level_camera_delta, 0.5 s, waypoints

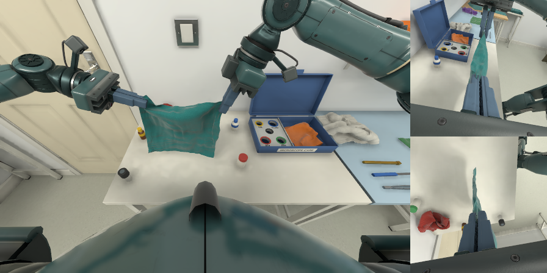R 49 219 300, -36 93 -1, 1 -1 -100, 2. L -160 204 303, 94 34 0, 0 0 -100, 2. Base. Head 0 48. Camera 489, 0 74 67, 100 0 0

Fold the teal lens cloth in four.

R517502469500499486498 L506516464500500507499 B500500500 E499500
